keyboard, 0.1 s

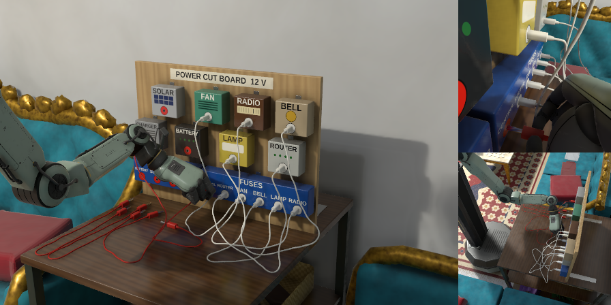R -87 619 1492, 30 88 38, 82 -3 -58, 1, tips 22 42 128, 24 69 131, 8 54 76, -13 51 67. Base. Camera 694, 0 31 95, 100 1 0

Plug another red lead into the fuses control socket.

> d2 r2 w5 i2 l1 x1 thumb 1 1 -1 index 0 -2 -1 ring 0 1 0
